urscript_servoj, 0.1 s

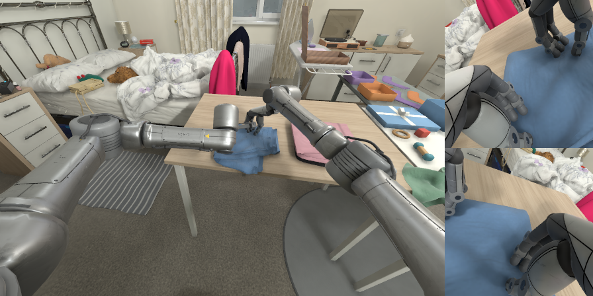R joints 72 19 -43 51 73 -64 -15, 830 -13 783, -4 6 -100, 62 79 3, 18, tips 16 34 134, 24 68 135, 6 67 134, -11 64 131. L joints 72 41 -76 105 40 -85 101, 709 85 784, 5 -6 -100, -95 -31 -3, 25, tips 15 -30 134, 25 -71 135, 6 -72 135, -12 -73 132. Torso joints 546. Base. Camera 139 14 1254, 75 13 -65, 16 -99 0
servoj([1.2653, 0.3265, -0.7544, 0.8981, 1.2674, -1.1173, -0.2632]) # right
rq_move(212) # right
set_thumb([0.016, 0.034, 0.134]) # right
set_index([0.024, 0.068, 0.135]) # right
set_middle([0.006, 0.067, 0.134]) # right
set_ring([-0.011, 0.064, 0.131]) # right
servoj([1.2613, 0.7163, -1.3274, 1.8339, 0.6991, -1.4905, 1.7648]) # left
rq_move(193) # left
set_thumb([0.015, -0.030, 0.134]) # left
set_index([0.025, -0.071, 0.135]) # left
set_middle([0.006, -0.072, 0.135]) # left
set_ring([-0.012, -0.073, 0.132]) # left
set_torso([0.546])
set_base([0.000, 0.000, 0.0000])

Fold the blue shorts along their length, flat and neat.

servoj([1.2637, 0.3230, -0.7547, 0.8910, 1.2695, -1.1135, -0.2689]) # right
rq_move(209) # right
set_thumb([0.015, 0.034, 0.134]) # right
set_index([0.024, 0.069, 0.135]) # right
set_middle([0.006, 0.068, 0.135]) # right
set_ring([-0.011, 0.065, 0.131]) # right
servoj([1.2572, 0.7128, -1.3286, 1.8321, 0.7016, -1.4936, 1.7710]) # left
rq_move(186) # left
set_thumb([0.014, -0.027, 0.135]) # left
set_index([0.024, -0.071, 0.136]) # left
set_middle([0.006, -0.071, 0.136]) # left
